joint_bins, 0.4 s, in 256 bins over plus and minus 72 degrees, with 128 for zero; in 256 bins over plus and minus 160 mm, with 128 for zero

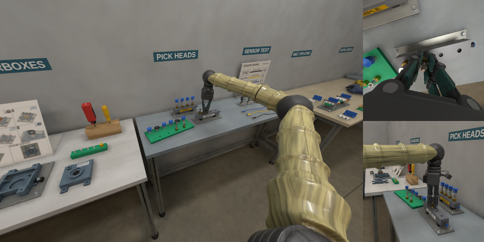R joints 105 64 76 74 -84 -92 -133, 801 -634 950, 1 0 -100, -61 -80 0, 14. Torso joints 554. Camera 127 -45 1423, 73 -41 -55, -50 -87 0

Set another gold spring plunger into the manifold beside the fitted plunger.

128 128 128 128 128 129 205 0 128
